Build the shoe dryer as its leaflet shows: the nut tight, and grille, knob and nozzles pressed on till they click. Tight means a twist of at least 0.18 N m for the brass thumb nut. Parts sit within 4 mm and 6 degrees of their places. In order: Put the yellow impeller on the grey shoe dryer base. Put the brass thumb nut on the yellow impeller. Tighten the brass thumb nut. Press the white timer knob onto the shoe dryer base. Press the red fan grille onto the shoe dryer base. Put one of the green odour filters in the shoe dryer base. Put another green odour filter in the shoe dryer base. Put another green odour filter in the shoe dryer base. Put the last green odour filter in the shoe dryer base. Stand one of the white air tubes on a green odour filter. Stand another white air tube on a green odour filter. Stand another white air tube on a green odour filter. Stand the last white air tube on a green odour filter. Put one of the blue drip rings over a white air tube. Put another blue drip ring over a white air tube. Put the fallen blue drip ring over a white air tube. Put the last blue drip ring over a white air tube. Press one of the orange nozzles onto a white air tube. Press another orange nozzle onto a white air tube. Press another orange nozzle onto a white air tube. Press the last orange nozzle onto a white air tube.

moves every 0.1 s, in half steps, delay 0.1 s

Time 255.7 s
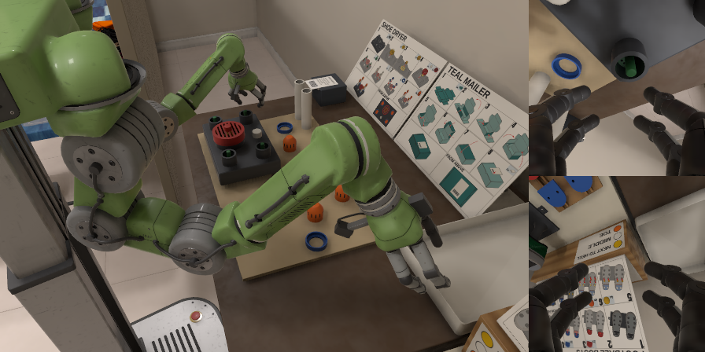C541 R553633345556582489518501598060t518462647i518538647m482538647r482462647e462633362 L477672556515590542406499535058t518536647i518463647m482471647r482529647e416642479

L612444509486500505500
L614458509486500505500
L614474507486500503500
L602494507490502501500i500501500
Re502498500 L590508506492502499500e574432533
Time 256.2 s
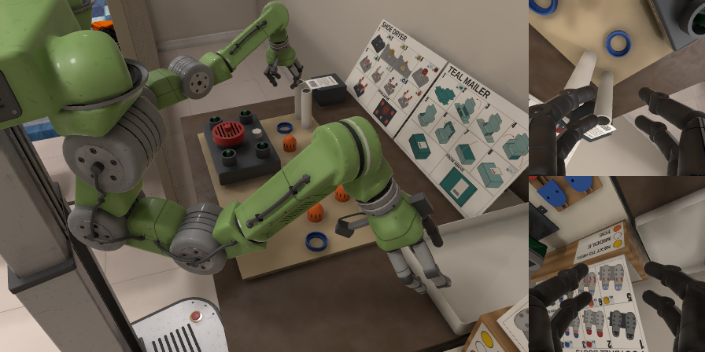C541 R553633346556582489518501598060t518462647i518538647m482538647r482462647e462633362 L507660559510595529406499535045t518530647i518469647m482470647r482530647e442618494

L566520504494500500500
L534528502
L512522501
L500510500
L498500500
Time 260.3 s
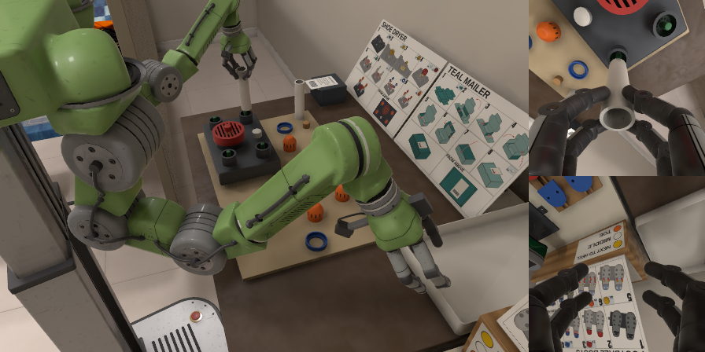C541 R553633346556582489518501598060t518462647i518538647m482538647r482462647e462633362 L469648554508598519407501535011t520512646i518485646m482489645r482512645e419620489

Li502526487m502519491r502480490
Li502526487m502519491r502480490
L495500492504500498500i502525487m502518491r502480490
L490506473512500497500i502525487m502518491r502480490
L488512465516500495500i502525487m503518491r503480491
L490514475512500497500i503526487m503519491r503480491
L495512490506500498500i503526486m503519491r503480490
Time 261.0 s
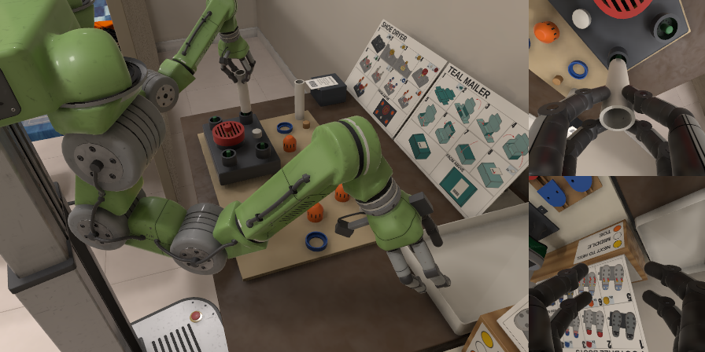C541 R553633346556582489518501598060t518462647i518538647m482538647r482462647e462633362 L468650550511596526407501535011t520512646i518485646m482489645r482512645e416625482

L498512498i503526486m503519491r503480490
L498510498i503526486m503518491r503480490
L494504494i503526486m503518491r503480490
L495502492498500500500i503526486m503519491r503480490
L498504500494500502500t497483491i503526486m503519491r503479490
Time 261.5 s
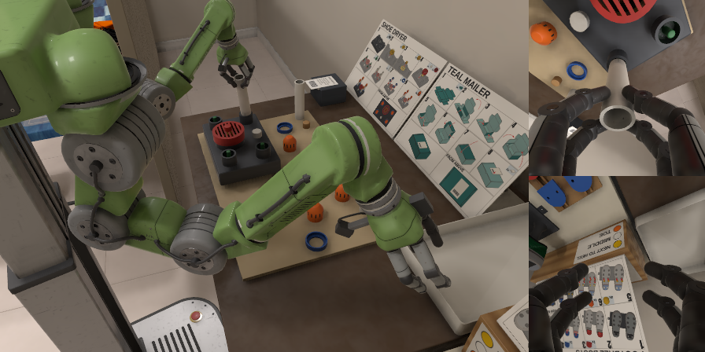C541 R553633346556582489518501598060t518462647i518538647m482538647r482462647e462633362 L467652548511595529407500535011t520512646i518485646m482489645r482512645e414629480

L503506512488500505500i503527486m503519491r503479490
L510508527482500507500t497482491i503527486m503519491r503479490
L510504529482500507500i503527485m503520491r503479490
L503500516490500503500i503527485m503520491r503479490
Li503527485m503520491r503479490
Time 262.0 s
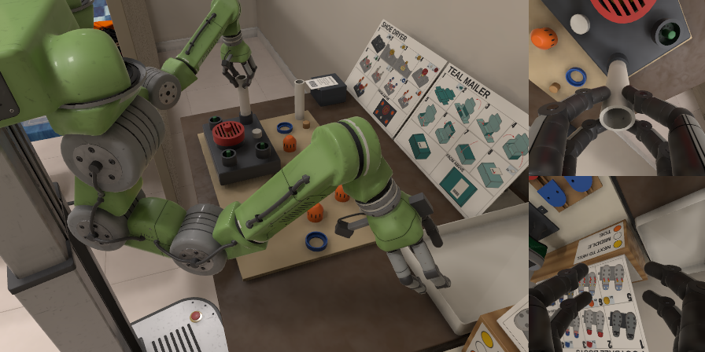C541 R553633346556582489518501598060t518462647i518538647m482538647r482462647e462633362 L469654552507598517407500535011t520512646i518485646m482489645r482512645e419623487

Li503527486m504519491r504479490
Li503527486m504519491r504479490
Li504527486m504519491r504479490
Li504527486m504519491r504480490
L502500502i504527485m504519491r504480490
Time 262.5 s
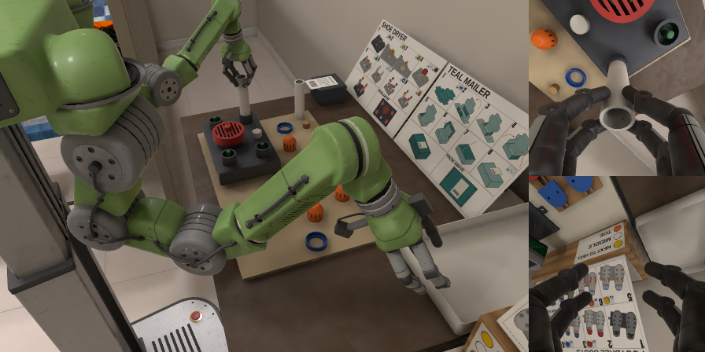C541 R553633345556582489518500598060t518462647i518538647m482538647r482462647e462633362 L468654552507598516406500535011t520512646i518485646m482489645r482512645e419622488

Li504527485m504519491r504480490
Li504527485m504519491r504480490
Li504527485m504519491r504479490
L498498498i504527485m504519491r504479490
Lt496482491i504527485m504519491r504479490
L498506498i504527485m504519491r504479490
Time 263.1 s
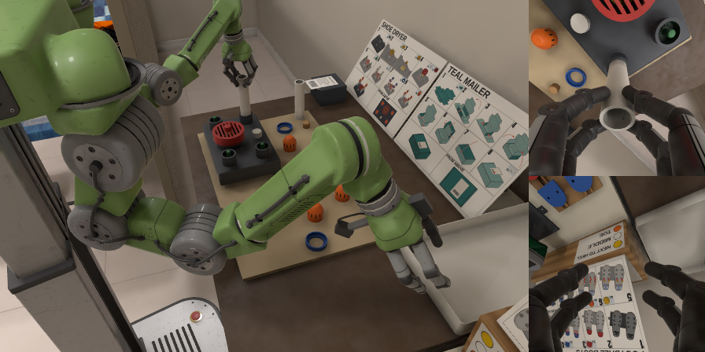C541 R553633345556582489518501598060t518462647i518538647m482538647r482462647e462633362 L469654553507599516406500535011t520512646i518485646m482489645r482512645e419622488

L498516500i504527485m504519491r504480490
L498516500i504527485m504519491r504480490
L498510500i504527485m505519491r504480490
Li504527485m505519491r505479490
L498500498i504527485m505519491r505479490
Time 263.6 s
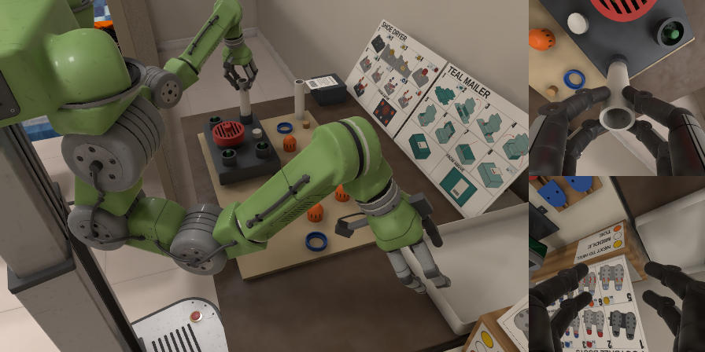C541 R553633345556582489518501598060t518462647i518538647m482538647r482462647e462633362 L469658553506599516407500535011t519513646i518485646m482489645r482512645e419624488

Li504527485m505519491r505479490
Li504527485m505519492r505479490
Lt497484492i503524488m503516493r503482492
L498500500t499493497i502511496m502507497r502492497
L498502500t500501500i500499500m500500499r500501500
Lt500501500m500499500
Lt499501500i500499500m500499500r500501500
Lt499502500i500499500m500498500r500502500
Lt499505500i500496500m500495500r500505500
Lt498512500i500488500m500487501r500513501
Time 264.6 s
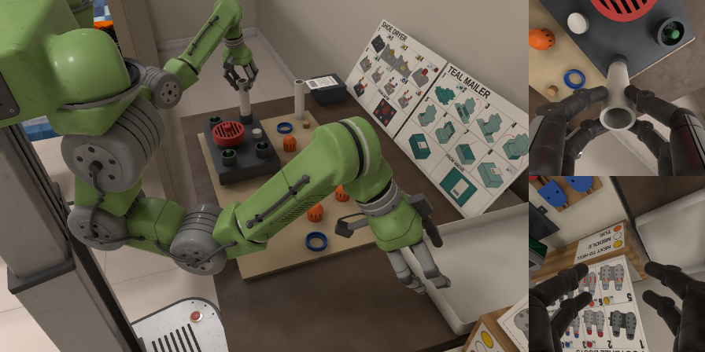C541 R553633345556582489518501598060t518462647i518538647m482538647r482462647e462633362 L469658553507598516406500535016t520515646i518483646m482486645r482514645e419624487

Lt498517500i500485500m500482501r500518501
Lt499511500i500491500m500488501r500513501
Lt500503500i500497500r500505500
L498496498t500499500
L498480498r500499500
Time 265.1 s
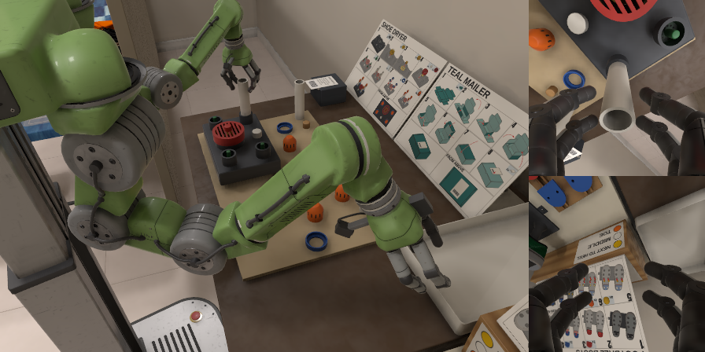C541 R553633345556582489518501598060t518462647i518538647m482538647r482462647e462633362 L469658553507598516406500535046t518531646i518470646m482470646r482531646e419624487

L500456500
L510424505502502498500
L523402510504506498500
L552430525508510497500
Re502498500 L586486540510514497500e560494540
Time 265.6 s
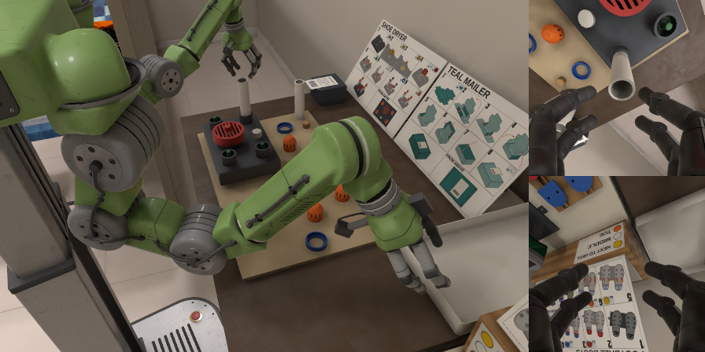C541 R553633345556582489518501598060t518462647i518538647m482538647r482462647e462633362 L472643554508598518407501538044t518530646i518470646m482470646r482530646e421615490

L601526547510516495500
L603546549512516493500
L601550549515516491500
L599552547515516491500
L591556542513514491500
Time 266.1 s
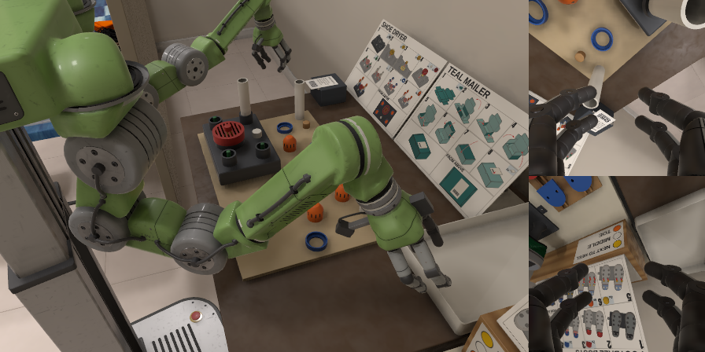C541 R553633346556582489518501598060t518462647i518538647m482538647r482462647e462633362 L498649567514596524413500550044t518530646i518470646m482470646r482530646e437614500

L582562537512512493500
L558558526511508493500
L531548514506506494500
L510530505
hold
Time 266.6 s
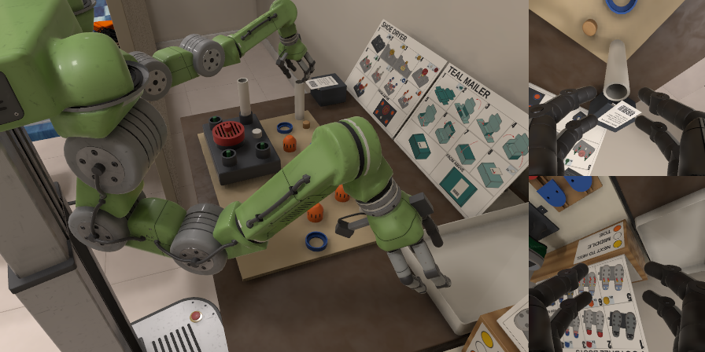C541 R553633346556582489518501598060t518462647i518538647m482538647r482462647e462633362 L517663576521593529418500558044t518530646i518470646m482470646r482530646e447611505

hold
L496500500502500498500
hold
hold
hold
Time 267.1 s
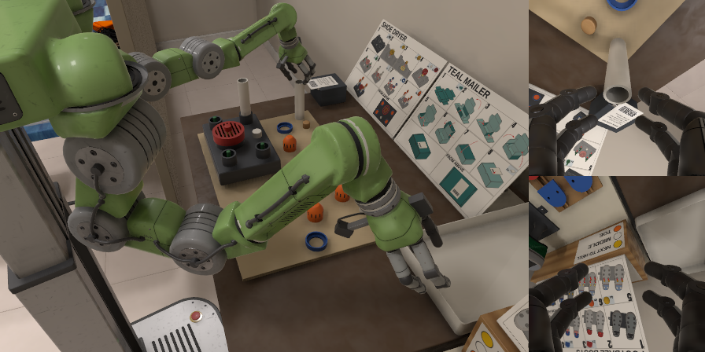C541 R553633345556582489518501598060t518462647i518538647m482538647r482462647e462633362 L517665576522593530419500558044t518530646i518470646m482470646r482530646e447613505

hold
hold
L496498498
hold
L496498498
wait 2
L498518498t500496500i500504500m500504500r500496500
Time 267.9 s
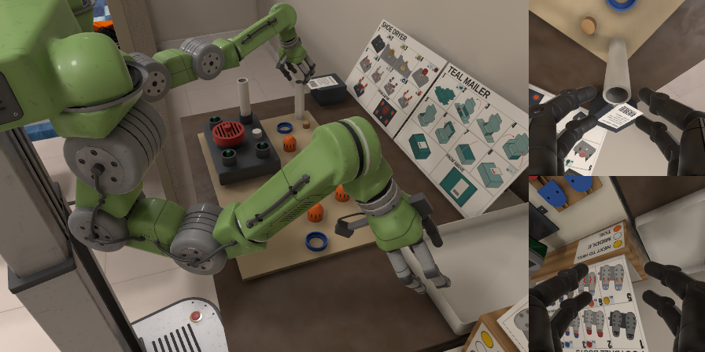C541 R553633345556582489518501598060t518462647i518538647m482538647r482462647e462633362 L517665576522593530419500558044t518530646i518470646m482470646r482530646e446613505

L498538498t500490500i500510500m500510500r500491500
L498542498t500489500i500511500m500511500r500489500
L498532498t500489500i500511500m500511500r500489500
L496518498t500498500i500503500m500503500r500498500
Lt500491497i500513496m500513496r500487496
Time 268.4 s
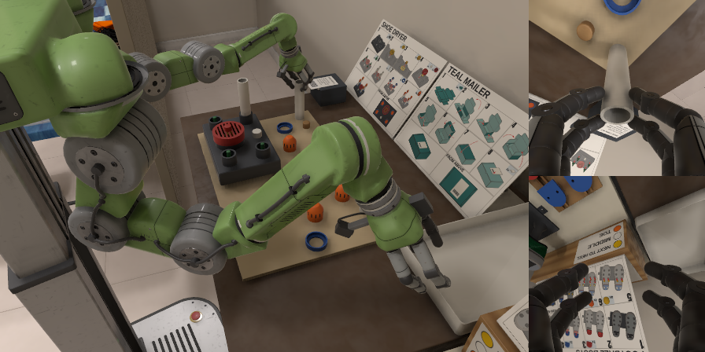C541 R553633346556582489518501598060t518462647i518538647m482538647r482462647e462633362 L517673576522593530419500558022t518518646i518481646m482481646r482519646e446616505

Lt500484493i500523490m500523490r500477490
Lt500479490i500530485m500530485r500470485
Lt500483492i500526487m500524488r500476488
Lt499488495i500521490m500517492r500483492
L498494500t499485493i500526487m500521489r500478489
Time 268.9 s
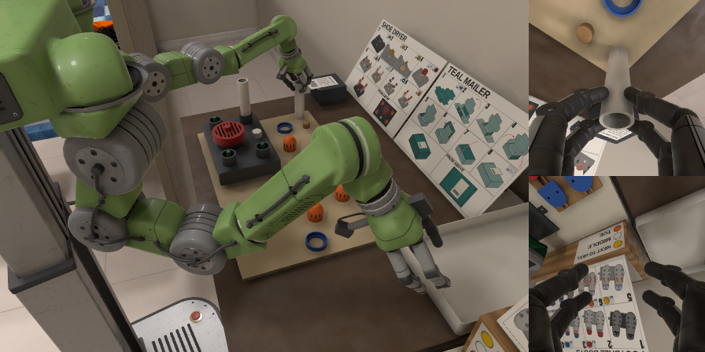C541 R553633345556582489518501598060t518462647i518538647m482538647r482462647e462633362 L517674575522593530419500558015t519514645i518484646m482486645r482514645e446616505

L498472500t499486494i500524489m500520491r500480491
L494446502t499488495i500521490m500517492r500483492
L467422508500500500500t499486494i500524488m500520490r500480490
L437410516t499484492i500527486m500523488r500477488
L408420522498500502500t499482491i500528485m500526486r500475487
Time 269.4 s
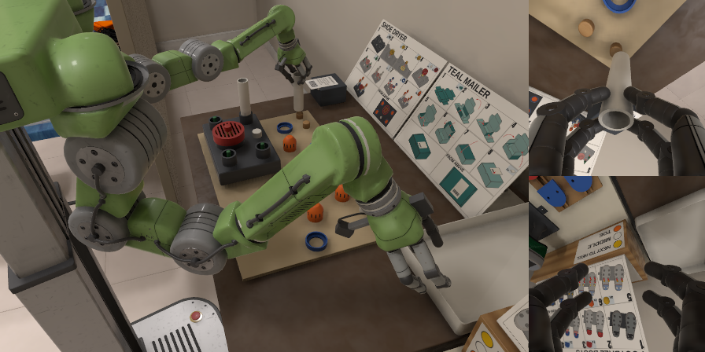C541 R553633345556582489518501598060t518462647i518538647m482538647r482462647e462633362 L515664577522593530419500558013t519514645i518485645m482486645r482514645e445614505

L390436529r500476488
L380450528496500502500
L376458520496500504500
L376466502496500504500
L377470480496500504500e441520484
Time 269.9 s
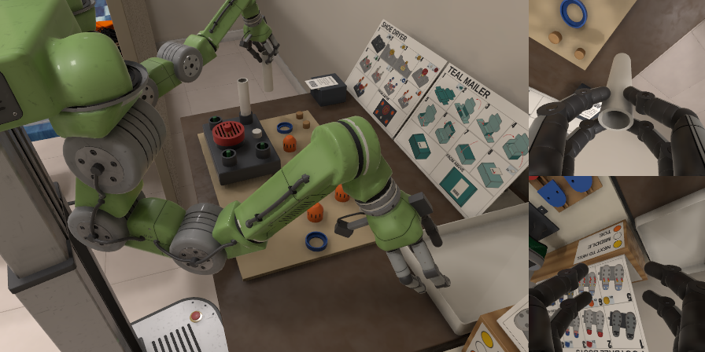C541 R553633346556582489518501598060t518462647i518538647m482538647r482462647e462633362 L486647583521594528419501558013t519514645i518485645m482487645r482513644e430616507

L385476448496500504500e442526466
L397482423494500504500e443526448
Re506508500 L412490406e446524432
Re508512499 L423500395494500504500e447518418
L433510393e451522417
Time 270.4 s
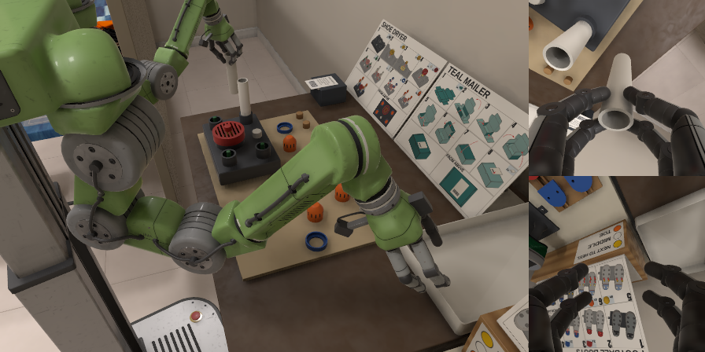C541 R553633346556582489518501598060t518462647i518538647m482538647r482462647e462634362 L457642568520594526419501558013t519514645i518485645m482487645r482513644e413624494

L440516402496500504500e457524419
Re496496502 L456526431e468524442
L475528460e482518465
L489522483e493508486
L496508496496502502500t499485493i501525487m501522489r501480491
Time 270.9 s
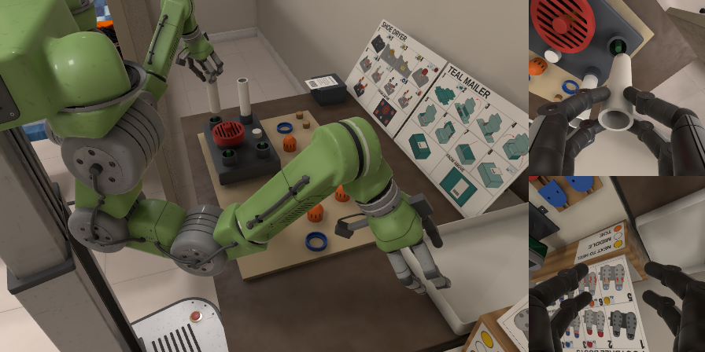C541 R553633345556582489518501598060t518462647i518538647m482538647r482462647e462634362 L443647546518595525418501558012t519514645i518485645m482487645r482513644e402631475

Lt499489496i501520491m501516493r501485495
Li501520491m501516493r501485495
L494500498496500498500i501519491m501516493r501485494
L482502503485500485500t499488495i501519491m501516493r501484493e489492509
L470504506474500474500i501519491m501516493r501484493e479488519
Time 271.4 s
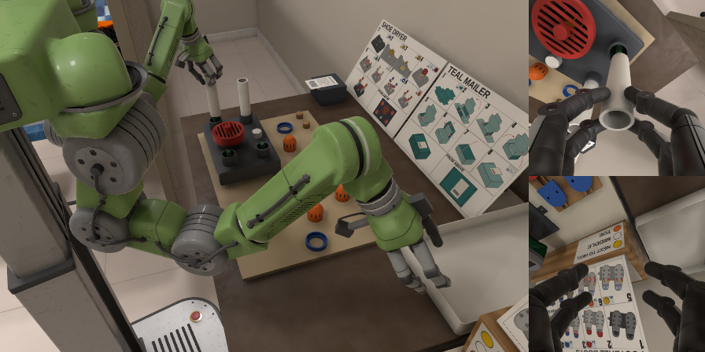C541 R553633345556582489518501598060t518462647i518538647m482538647r482462647e462634362 L443648546518596522419502559013t519515645i518485645m482487645r482514645e402631475

L474506504481500481500i501519491m501516493r501484493e483492513
L488508501i501519491m501516493r501484493e492502503
L498512500498500498500i501519491m501516493r501484493e498508500
L498512500498500498500i501519491m501516493r501484494e498508500
L498510500i501519491m501516493r501484494e498506498
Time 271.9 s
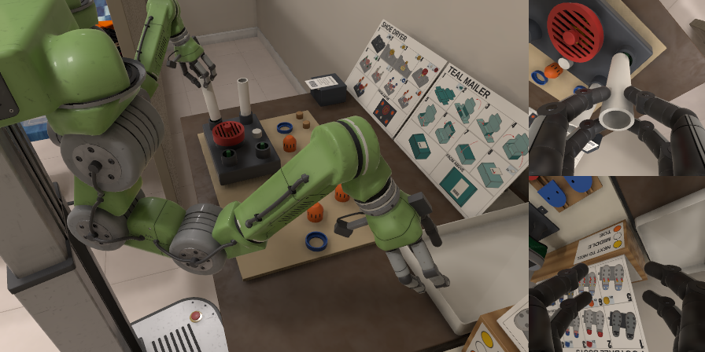C541 R553633346556582489518501598060t518462647i518538647m482538647r482462647e462633362 L439650547531595510420520557013t519515645i518485645m482487645r482514645e398630477

L496508500i502519491m502516493r502484494
L492504503i502519491m502516493r502484493
L488502505i502519491m502516493r502484493
L496504500504500504500i502519491m502516493r502484493
L507504492507500509500t498487494i502519491m502516493r502484494
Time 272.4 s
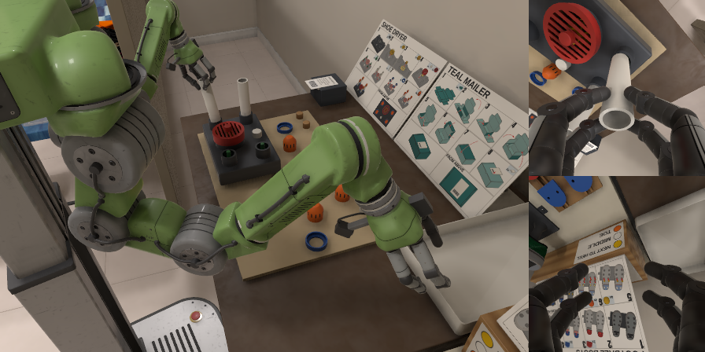C541 R553633345556582489518501598060t518462647i518538647m482538647r482462647e462634362 L438652547532594509421521557013t519515645i518485645m482487645r482514645e398631478

L519506483509500515500i502519491m502516493r502484494
L525506480511500517500i502519491m502516493r502484494
L519502485509500511500i502519491m502516493r502484494
Li502519491m502516493r502484494
Li502519491m502517493r502485494
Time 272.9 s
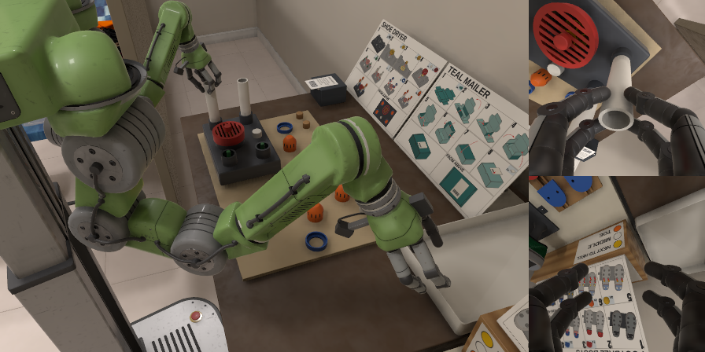C541 R553633345556582489518501598060t518462647i518538647m482538647r482462647e462634362 L442654544521596517419507558013t519515645i518486645m482486645r482514645e400634474

Li502519491m502517493r502485494
L498500500i502519491m502517493r502485494
L498508500i502519491m502517493r502485494
L498516498i502519491m502517493r502485494
L498516498i502519491m502517492r502485494
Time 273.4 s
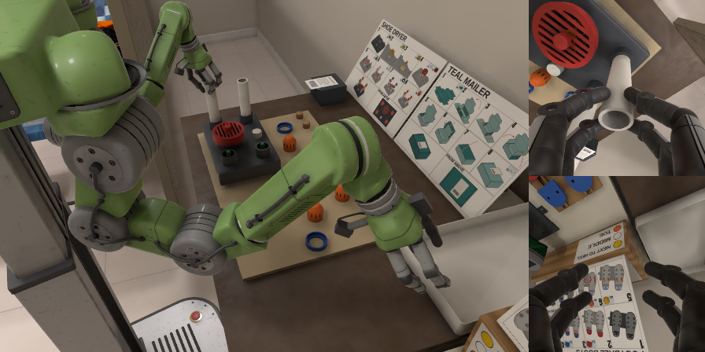C541 R553633345556582489518501598060t518462647i518538647m482538647r482462647e462634362 L442655544521596517419507558013t519514645i518485645m482486645r482514645e400635474

L498510498i502519491m502517492r502485494
L498504500i502519491m502517492r502485494
Li502519491m502517493r502485494
Li502519491m502517493r502485494
Li502519491m502517493r502485494
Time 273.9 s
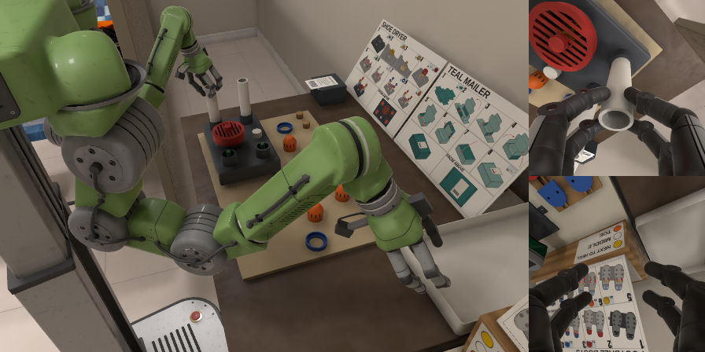C541 R553633345556582489518501598060t518462647i518538647m482538647r482462647e462634362 L442658544521596517419507558014t519515646i518485645m482485646r482514645e400636474

Lt499490496i502515494m502513495r502489496
L498500498t500497499i501505498m501505499r501496499
Lt500501500i500499500m500499500r500501500
Lt500501500i500499500r500501500
L498502500t500502500i500498500m500499500r500502500
Lt500502500i500498500m500498500r500502500
Lt500506500i500494500m500494500r500506500
Lt499513500i500487500m500487500r500513501
hold
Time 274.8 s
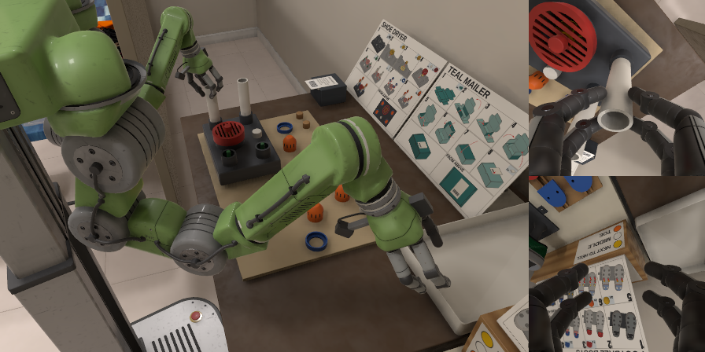C541 R553633345556582489518501598060t518462647i518538647m482538647r482462647e462634362 L442658544521596517419507558025t519521646i518480646m482480646r482520645e400637474

Lt500506501i500493501m500493501
hold
R498494500 L498494498
R498480500e500484500 L498480500e502482502
R498466498e500468500 L498464500e502468504
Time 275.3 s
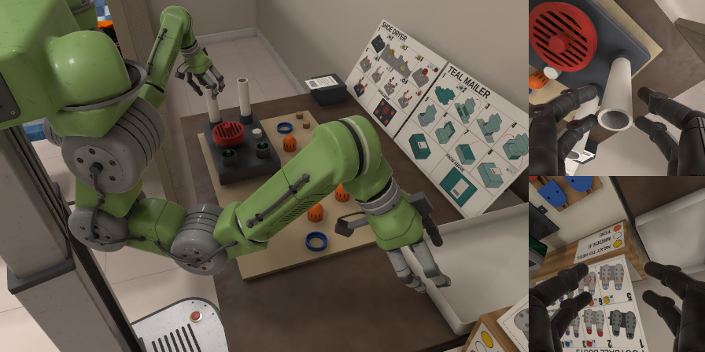C541 R553632346556582489518501598060t518462647i518538647m482538647r482462647e462633362 L442657544521596517419507558043t519529647i518471647m482471647r482529646e400636474

R498458498e502460500 L498456500e502460502
R496462500e500462500 L498462498e502460500
R498472500e498470502 L500472498e500470500
hold
hold
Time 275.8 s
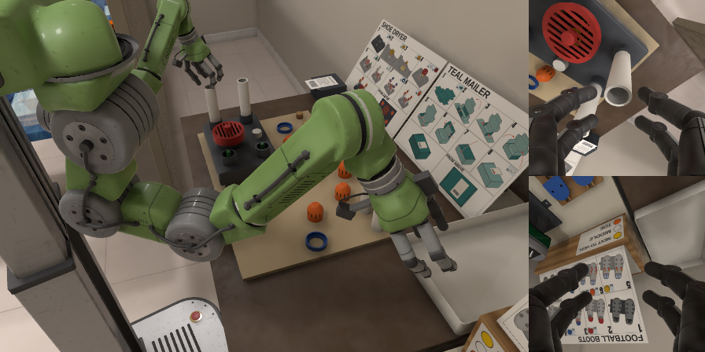C541 R553623345556582489518501598060t518462647i518538647m482538647r482462647e462624362 L442648544521596517419507558043t519529647i518471647m482471647r482529646e400627474

R498498500
hold
hold
L513490483500502500500t500501500i500499500m500499500
L535482462500504500500
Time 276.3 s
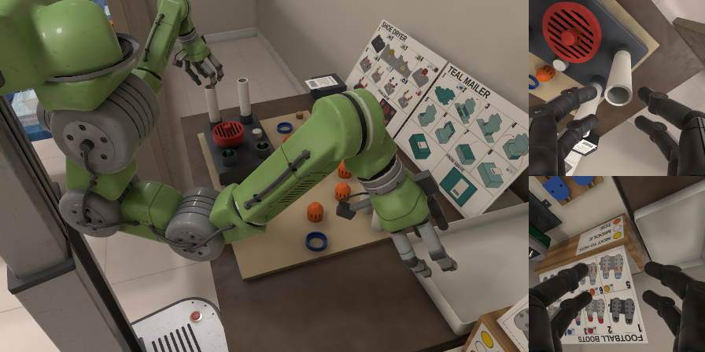C541 R553623346556582489518501598060t518462647i518538647m482538647r482462647e462624362 L443648544521596517419507558043t519529647i518471647m482471647r482529646e400627474

L562482438500508500500
L583486419500512502500
L590490412500514502500
L592496410500516500500
Re500498500 L592498410500518500500e527502486
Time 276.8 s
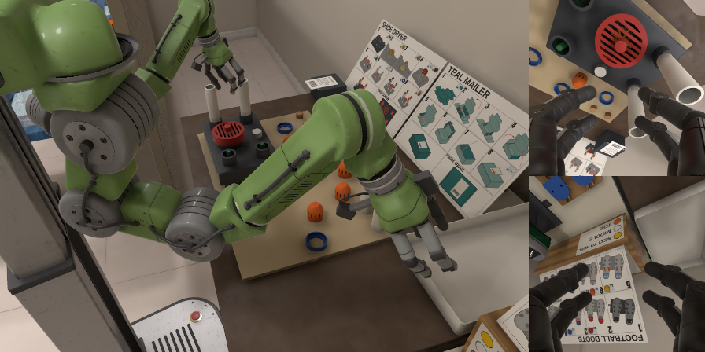C541 R553623345556582489518501598060t518462647i518538647m482538647r482462647e462624362 L463644525521596516425505566044t519530647i518470647m482470647r482529646e403624468

L592498410500518500500
L590502410500520500500
L590504410498520498500
L590504412498520498500
L592506412500522500500
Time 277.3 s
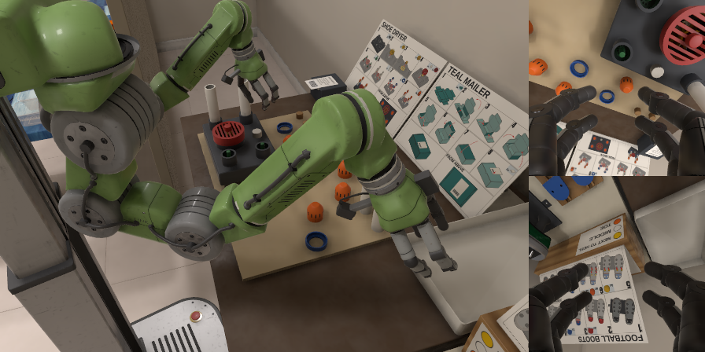C541 R553623346556582489518501598060t518462647i518538647m482538647r482462647e462624362 L488645500522597513438504578044t519530647i518470647m482470647r482529646e412623465

L592508412502522500500
L592510410500522498500
L590512412500522498500
L590512412500522498500
L590514412500522498500
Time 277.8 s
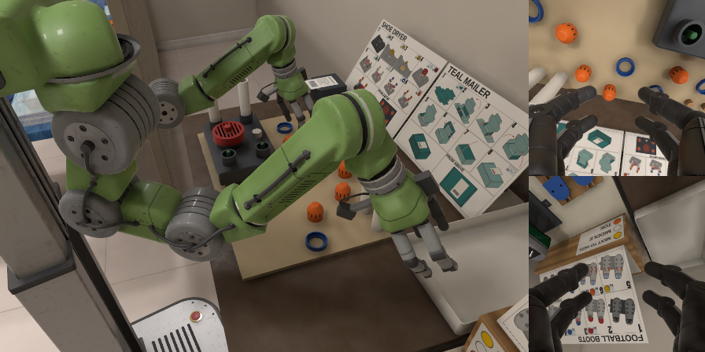C541 R553623345556582489518501598060t518462647i518538647m482538647r482462647e462624362 L514648476523597510455502589044t519530647i518470647m482470647r482529646e429621460

L590516414500522498500
L590518414500520498500
L590520414502518498500
L590522414502518496500
L590526414500518496500
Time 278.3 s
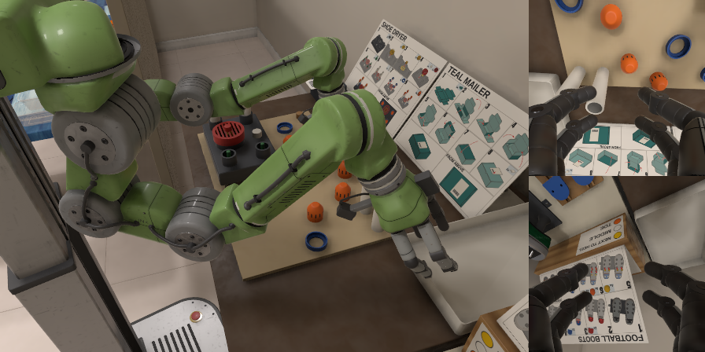C541 R553623345556582489518501598060t518462647i518538647m482538647r482462647e462624362 L539654452523597507472500596044t519530647i518470647m482470647r482529646e448615452

L586530417500516496500
L577534425500512496500
L556534446500508496500
L532528468498506496500
L513516489
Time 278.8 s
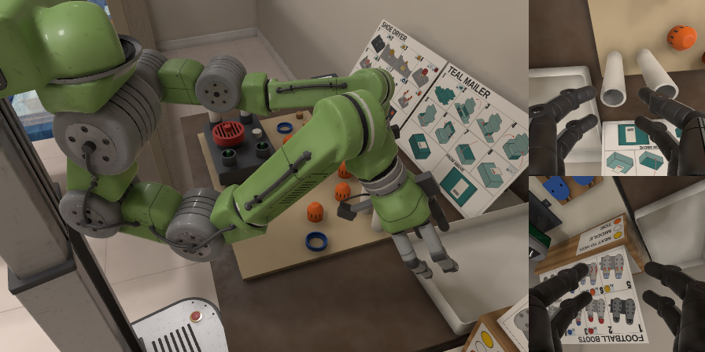C541 R553623345556582489518501598060t518462647i518538647m482538647r482462647e462624362 L559663432524597505483499598044t519530647i518470647m482470647r482529646e467600442

hold
L498498504
hold
hold
hold
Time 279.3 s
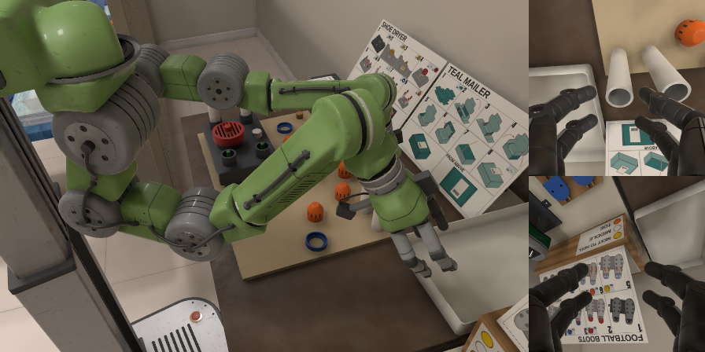C541 R553623345556582489518501598060t518462647i518538647m482538647r482462647e462623362 L561665432525597504484500599044t519530647i518470647m482470647r482529646e469598441

hold
hold
L494498504
hold
hold
hold
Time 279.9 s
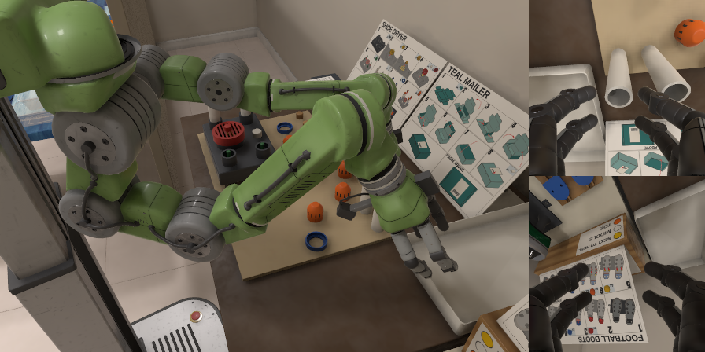C541 R553623345556582489518500598060t518462647i518538647m482538647r482462647e462623362 L561665432525597504484500599044t519530647i518470647m482470647r482529646e468599441

L496518504t500494500i500506500m500506500r500495501
L496538506t500488500i500511500m500512500r500490501
L496540504t500488500i500512500m500512500r500489500
L498530502t500489500i500512500m500512500r500488500
L496516500500500498500t500494498i500508497m500509497r500491497
